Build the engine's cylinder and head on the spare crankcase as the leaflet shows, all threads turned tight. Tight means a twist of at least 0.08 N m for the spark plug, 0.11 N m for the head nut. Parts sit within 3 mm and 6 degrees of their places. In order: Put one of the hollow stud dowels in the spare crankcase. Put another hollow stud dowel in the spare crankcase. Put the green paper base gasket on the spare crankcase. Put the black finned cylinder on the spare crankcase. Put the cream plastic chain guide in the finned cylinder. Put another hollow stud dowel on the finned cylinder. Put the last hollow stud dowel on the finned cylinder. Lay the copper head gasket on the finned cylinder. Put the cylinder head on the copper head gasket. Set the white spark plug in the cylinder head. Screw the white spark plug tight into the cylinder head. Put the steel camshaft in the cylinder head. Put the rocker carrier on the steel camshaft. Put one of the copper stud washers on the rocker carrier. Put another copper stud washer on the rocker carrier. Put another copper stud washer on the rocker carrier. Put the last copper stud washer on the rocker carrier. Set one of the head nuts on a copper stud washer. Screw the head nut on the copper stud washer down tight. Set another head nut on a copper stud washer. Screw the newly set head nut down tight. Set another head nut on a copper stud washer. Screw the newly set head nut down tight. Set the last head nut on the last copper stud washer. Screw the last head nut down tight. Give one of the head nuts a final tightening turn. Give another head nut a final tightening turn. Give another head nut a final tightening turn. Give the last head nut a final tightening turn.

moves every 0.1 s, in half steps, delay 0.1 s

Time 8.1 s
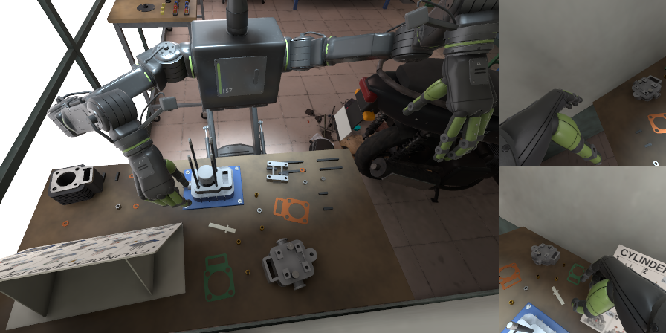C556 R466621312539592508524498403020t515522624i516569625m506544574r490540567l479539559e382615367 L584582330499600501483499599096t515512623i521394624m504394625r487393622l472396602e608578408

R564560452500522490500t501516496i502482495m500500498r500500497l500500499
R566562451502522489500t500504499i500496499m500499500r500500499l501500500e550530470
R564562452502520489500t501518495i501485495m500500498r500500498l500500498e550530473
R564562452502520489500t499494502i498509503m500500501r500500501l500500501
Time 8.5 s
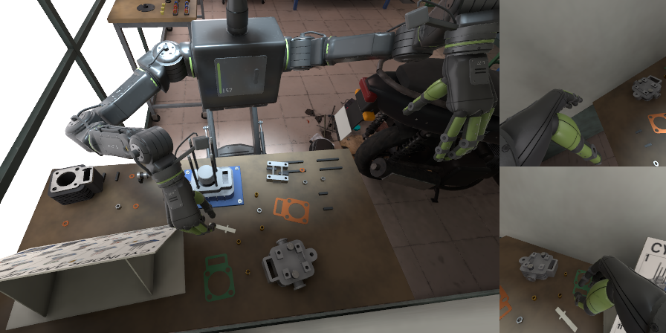C556 R480635301547588502509498400005t516532623i517560623m506543573r490540565l479539559e392622361 L585582330499600501483499599096t515512623i521394624m504394625r487393622l472396602e608578408

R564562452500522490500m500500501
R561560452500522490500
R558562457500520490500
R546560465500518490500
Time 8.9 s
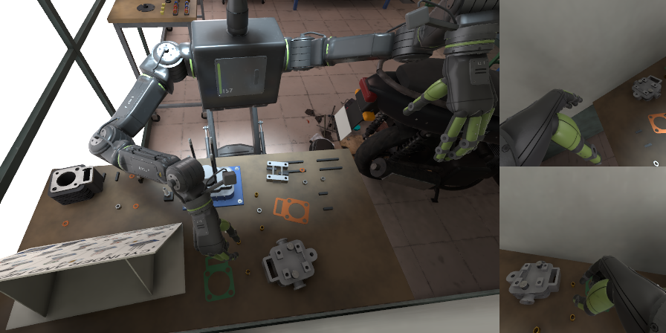C556 R494649290553584496494499400013t515527624i515566626m506544574r490540566l478539560e405630355 L585582330499600501483499599096t515512623i521394624m504394625r487393622l472396602e608578408

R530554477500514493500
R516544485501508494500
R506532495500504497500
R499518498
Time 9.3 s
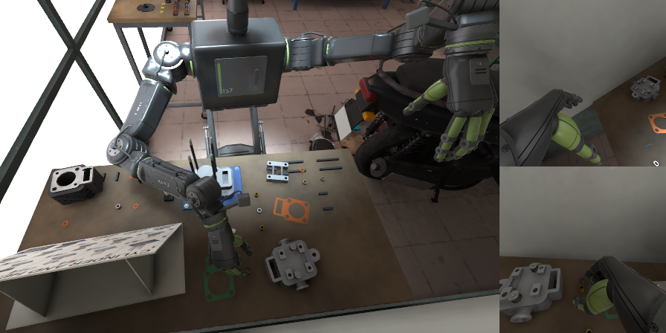C556 R501660284557582492486501401014t515526625i515567626m506544574r490540566l478539560e413637354 L585582330499600501483499599096t515512623i521394624m504394625r487393622l472396602e608578408

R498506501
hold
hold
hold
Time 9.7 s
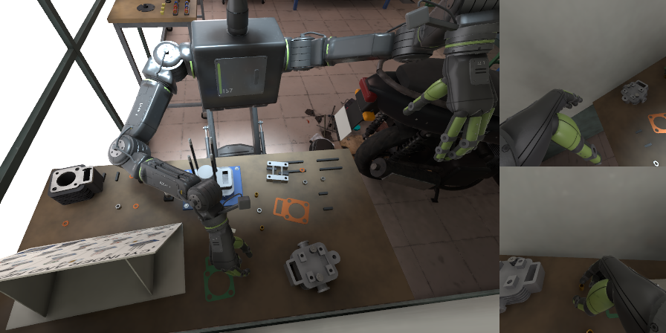C556 R501662284557582492485500401014t515526625i515567626m506544574r490540566l478539560e413638355 L585582330499600501483499599096t515512623i521394624m504394625r487393622l472396602e608578408

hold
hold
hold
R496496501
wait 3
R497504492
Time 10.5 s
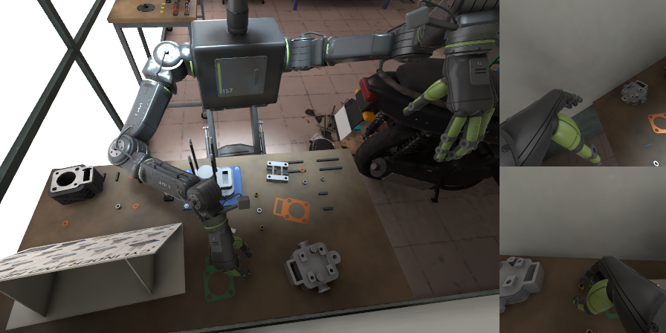C556 R501662284557582492485500401014t515526625i515567626m506544574r490540566l478539560e413638355 L585582330499600501483499599096t515512623i521394624m504394625r487393622l472396602e608578408

R495510484498500501500
R496518481e506498498
R497524482497500500500t500506500i500493500
R497522490
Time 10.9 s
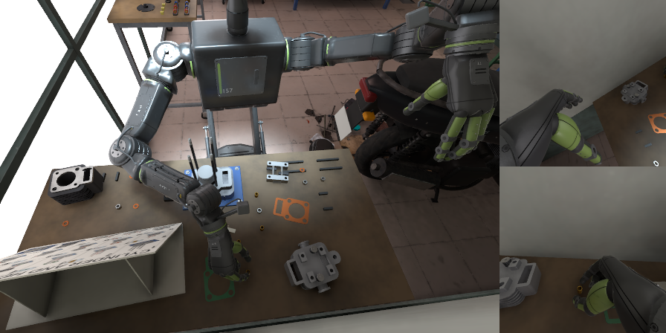C556 R500664281556582491485500401014t515526625i515567626m506544574r490540566l478539560e414638354 L585582330499600501483499599096t515512623i521394624m504394625r487393622l472396602e608578408

R499518498t501506500i501493500
Rt500505500i501493500
R498500501t500505500i501493500
Rt500505500i501493500
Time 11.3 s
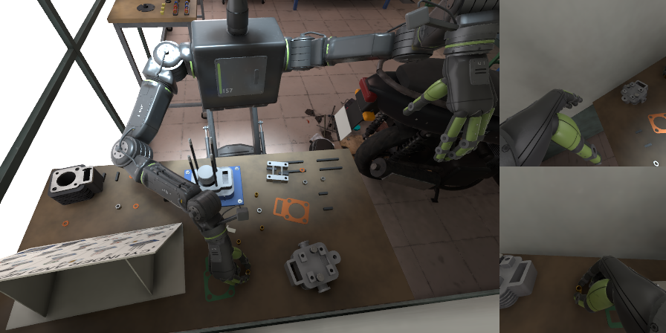C556 R500668280557582490485499401003t515533625i516559626m506543574r490540566l478539560e415640355 L585582330499600501483499599096t515512623i521394624m504394625r487393622l472396602e608578408

Rt501503499i501495498
Rt501508497i501491496m500500498r500500498l501500498
Rt501513495i502489495m500500497r500500497
Rt501515495m500500497l501500497
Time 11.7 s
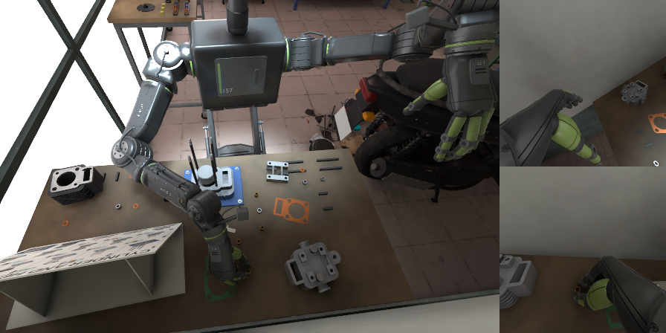C556 R500668280557582490485499401002t515532625i516554626m506543574r490540566l478539559e415640355 L585582330499600501483499599096t515512623i521394624m504394625r487393622l472396602e608578408

Rt501513496m500500497r500500497
Rm500500497r500500497l501500497
Rt501511497i501488496m500500497
R498494501m500500497r500500497l500500498
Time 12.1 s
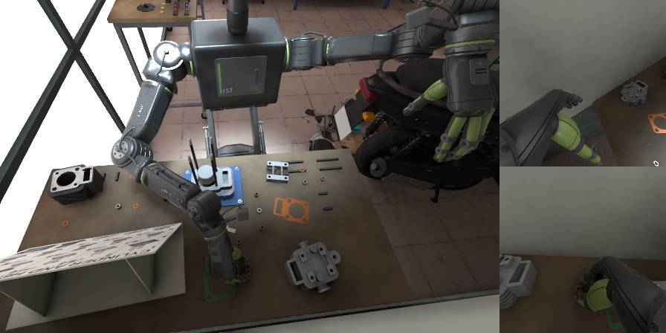C556 R500668280557582490485499401000t515535624i517556626m506544570r490540562l479539556e415640355 L585582330499600501483499599096t515512623i521394624m504394625r487393622l472396602e608578408

R498480504m500500497l500500498
R493460508500498500500
R484442522500490500500t502512496m500500497r500501497l500501498
R472430539500482500500
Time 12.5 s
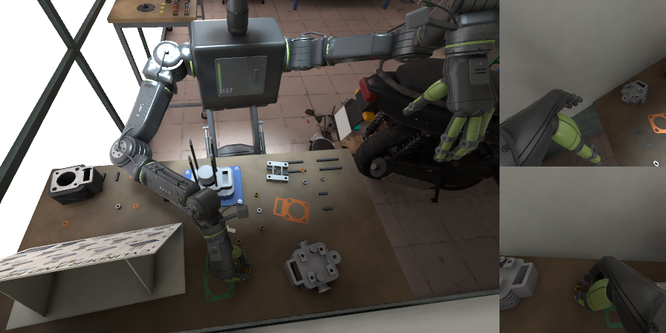C556 R499664280557582491485499401000t515534624i516555626m506544566r490540559l479539553e414638354 L585582330499600501483499599096t515512623i521394624m504394625r487393622l472396602e608578408

R461428552500476500500
R456428558500474500500m500501498r500501499l500501499e436462515
R455434561501474502500
R454434562501472502500
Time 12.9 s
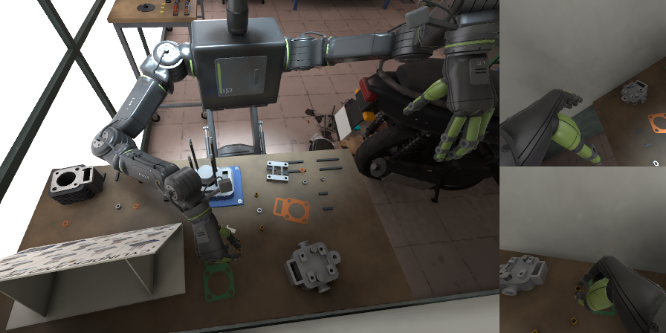C556 R492650291557582499501498400000t515535624i516556626m506544564r490541557l478541552e402631357 L585582330499600501483499599096t515512623i521394624m504394625r487393622l472396602e608578408

R454434562502472499500r500501499l500501499
R454432562502474499500
R455432564501474502500
R455432564501472502500
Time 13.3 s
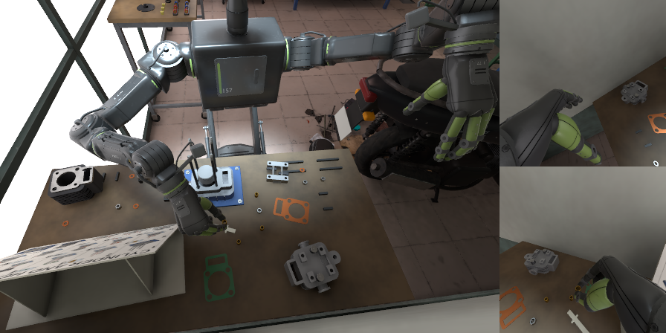C556 R483636304556582510520499402001t515535624i516556626m506545563r490542556l478542551e390625362 L585582330499600501483499599096t515512623i521394624m504394625r487393622l472396602e608578408

R457432562502472499500
R455432561502474499500
R454432562500474500500
R455434564501474502500
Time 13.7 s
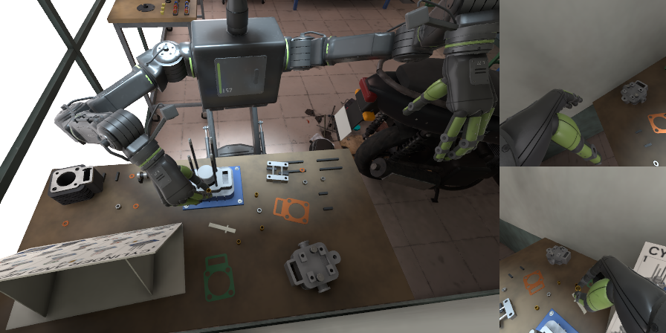C556 R474621318553582521538499408001t515535624i516556626m506545563r490542556l478542551e382619368 L585582330499600501483499599096t515512623i521394624m504394625r487393622l472396602e608578408

R458438561501474502500
R460446557502476499500
R466466548502480499500
R472486539501486502500
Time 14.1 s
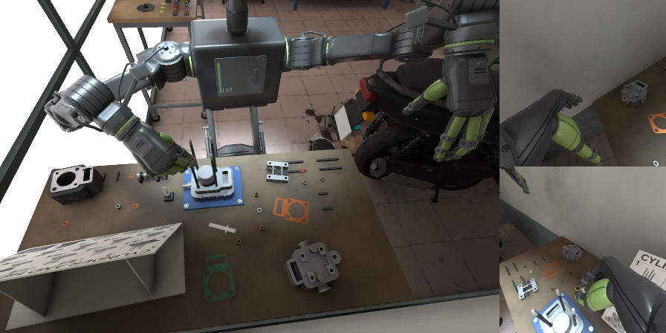C556 R465609332548583530554499416001t515535624i516556626m506545563r490542556l478542551e377615373 L585582330499600501483499599096t515512623i521394624m504394625r487393622l472396602e608578408

R485504524
R496514508502498499500
R501512502
Re495496506
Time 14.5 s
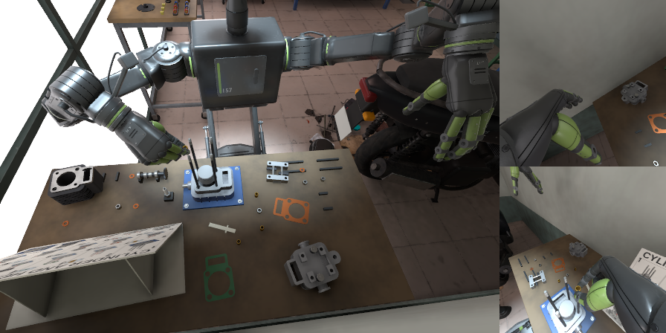C556 R461609337546583533560499420001t515535624i516556626m506545563r490542556l478542551e374615376 L584582330499600501483499599096t515512623i521394624m504394625r487393622l472396602e608578408

hold
hold
hold
hold
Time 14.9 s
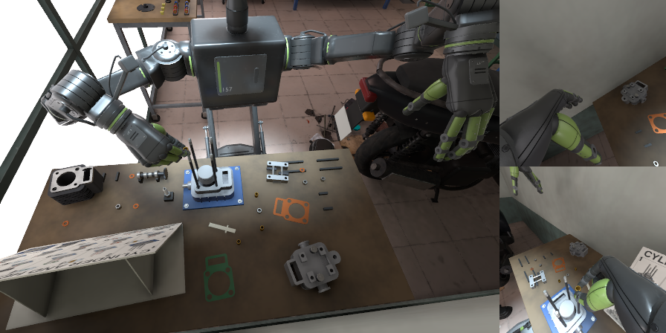C556 R461610337546582534560499420001t515535624i516556626m506545563r490542556l478542551e374615377 L584582330499600501483499599096t515512623i521394624m504394625r487393622l472396602e609578408

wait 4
R501498502
hold
hold
hold
R500500503
R501504502
R501506502
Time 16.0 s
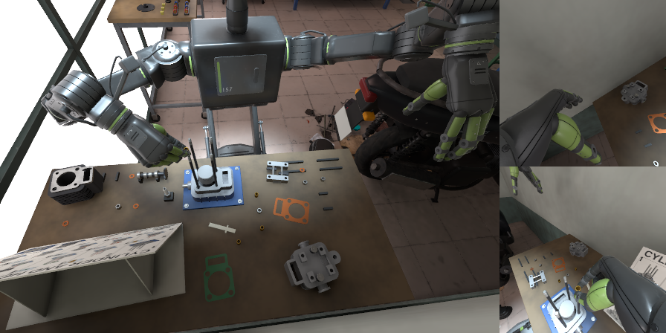C556 R461610337546582534560499420001t515535624i516556626m506545563r490542556l478542551e374615377 L584582330499600501483499599096t515512623i521394624m504394625r487393622l472396602e609578408

R502508503
R501508502
R501510502
R500508503
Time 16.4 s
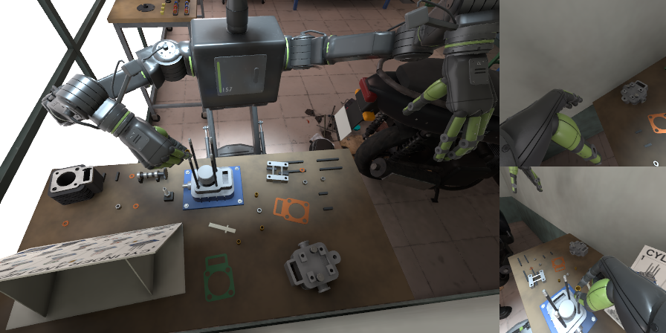C556 R461612337546582533560499420001t515535624i516556626m506545563r490542556l478542551e373615377 L584582330499600501483499599096t515512623i521394624m504394625r487393622l472396602e609578408

R500508503
R500508503t500511496i502488495r499501500
R500508503
hold
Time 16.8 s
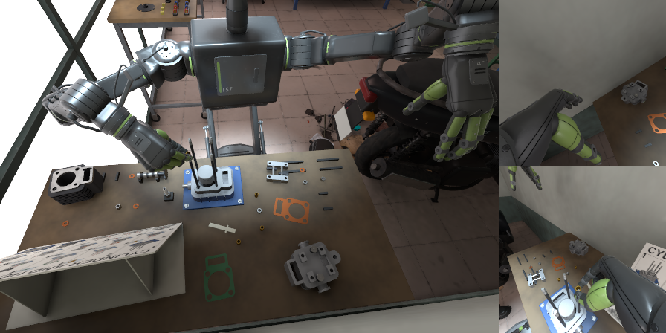C556 R461614337546582534560499420001t515534624i516555626m506545563r490543556l478542551e373616378 L584582330499600501483499599096t515512623i521394624m504394625r487393622l472396602e609578408

hold
hold
R500508503
R500522503t502512497i502489496
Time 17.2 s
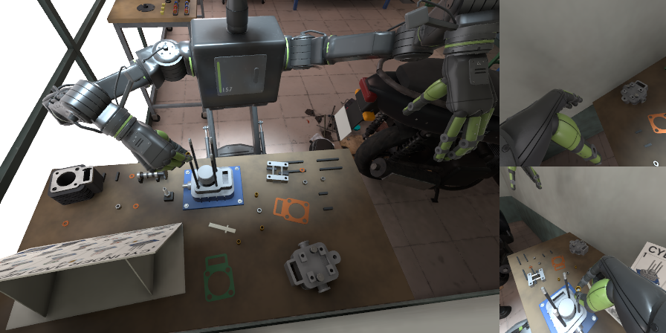C556 R461615337546582534560499420001t514534624i516555625m506545563r489543556l478542551e373616378 L584582330499600501483499599096t515512623i521394624m504394625r487393622l472396602e609578408

R498540501
R498556501
R500568503
R500572503
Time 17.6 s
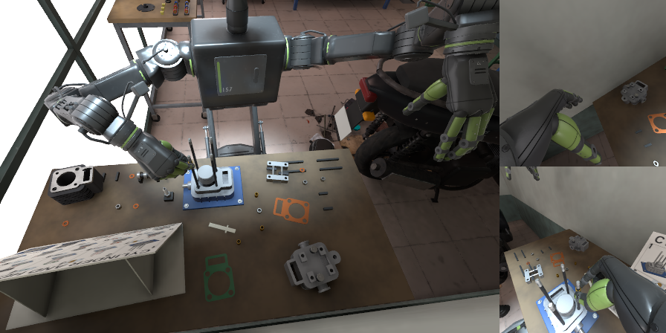C556 R461625337546582533560499420001t515534624i516555626m506545563r489543556l478542551e371619382 L584582330499600501483499599096t515512623i521394624m504394625r487393622l472396602e609578408

R500576500
R498576501498498501500
R500570503
R500564503500500500500
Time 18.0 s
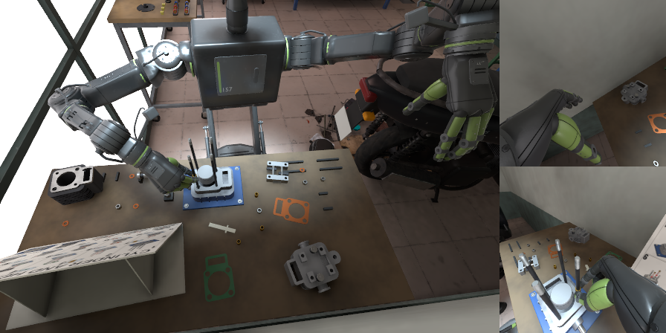C556 R461642336545583533560499420001t515535624i516556626m506545563r489543556l478542551e369622386 L584582330499600501483499599096t515512623i521394624m504394625r487393622l472396602e609578408

R498552501
R498538501
R500522503
R500512503
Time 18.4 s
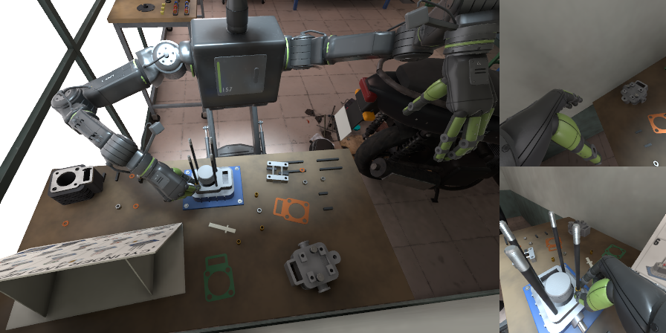C556 R461653336545582534560500420001t515535624i516556626m506545563r489543556l478542551e368625389 L584582330499600501483499599096t515512623i521394624m504394625r487393622l472396602e609578408

hold
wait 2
Rt501506498i501494498
Rt501500500i500499500
Rt500498500i500502500
